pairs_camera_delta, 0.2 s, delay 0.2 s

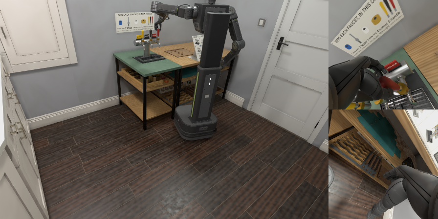R 641 -415 2265, 15 84 52, -41 -43 80, 81, tips 13 -10 103, 18 89 104, 3 90 105, -11 90 102, -24 88 86. L -69 -917 2195, -4 84 54, 75 39 -54, 38, tips 12 -14 104, 20 -64 105, 5 -64 105, -8 -34 55, -18 -33 50. Base. Camera 1515, 5 -84 -55

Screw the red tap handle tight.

R: position x=+0 y=+0 z=-1 thumb thumb_x=+0 thumb_y=+0 thumb_z=+0 index index_x=+0 index_y=+0 index_z=+0 middle middle_x=+0 middle_y=+0 middle_z=+0 ring ring_x=+0 ring_y=+0 ring_z=+0 little little_x=+0 little_y=+0 little_z=+0 | L: position x=-1 y=+1 z=-1 rotation rx=-0.1 ry=-0.9 rz=-0.2 grip=+1 thumb thumb_x=+0 thumb_y=+0 thumb_z=+0 index index_x=+1 index_y=-1 index_z=+0 middle middle_x=+0 middle_y=+0 middle_z=+0 ring ring_x=+0 ring_y=+0 ring_z=-1 little little_x=+0 little_y=+0 little_z=+0 | base forward=+0 left=+0 turn_left=+0.0
